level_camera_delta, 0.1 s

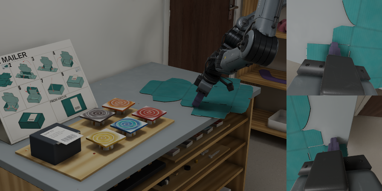R 333 691 2057, -45 89 8, 34 9 94, 0. L 222 688 1691, -35 91 23, 37 -10 93, 0. Base. Camera 1548, 0 36 93, 100 -1 0

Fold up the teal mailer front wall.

R530502490498503495500 L502502500500509500500 B500500500
